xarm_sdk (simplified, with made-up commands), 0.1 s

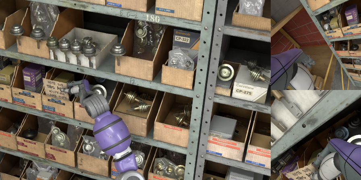R 450 -408 136, 72 64 -28, 67 -74 6, 2, tips 13 36 125, 23 51 126, 1 55 125, -10 43 56. L 355 -5 179, 0 0 -100, -100 0 0, 96, tips 15 12 123, 21 -106 124, 4 -106 125, -13 -107 122. Camera -993 -27 1028, 77 -36 -52, -41 -91 3
right.set_servo_cartesian([449.5, -407.9, 135.6, 168.6, -73.7, 53.4])
right.set_gripper_position(18)
right.move_thumb(13.0, 35.9, 125.1)
right.move_index(22.9, 51.0, 125.8)
right.move_middle(0.9, 54.9, 125.2)
right.move_ring(-10.1, 43.1, 55.6)
left.set_servo_cartesian([355.4, -4.6, 178.6, -180.0, 0.0, -90.0])
left.set_gripper_position(850)
left.move_thumb(15.0, 12.0, 123.1)
left.move_index(21.1, -105.6, 124.2)
left.move_middle(4.0, -106.2, 125.3)
left.move_ring(-12.5, -106.9, 121.5)

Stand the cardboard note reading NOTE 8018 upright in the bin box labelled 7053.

right.set_servo_cartesian([449.7, -407.4, 135.8, 168.6, -73.7, 53.5])
right.set_gripper_position(106)
right.move_thumb(14.0, 31.9, 124.1)
right.move_index(23.9, 62.0, 125.8)
right.move_middle(0.9, 61.9, 125.2)
right.move_ring(-10.2, 42.1, 58.6)
